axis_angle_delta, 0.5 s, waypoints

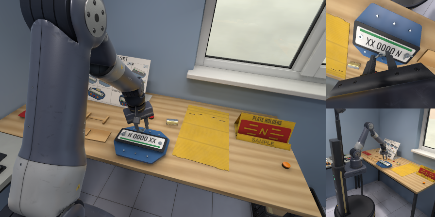R 515 -16 903, 13 -9 -99, -60 79 -15, 31. Base. Camera 3 -216 1426, 78 17 -60, 25 -97 5

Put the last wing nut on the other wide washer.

position: 0.3 -8.0 -1.8; rotation: 0.55 0.78 -0.28 9.3; gripper: 0.0
base: 0.0 0.0 0.0
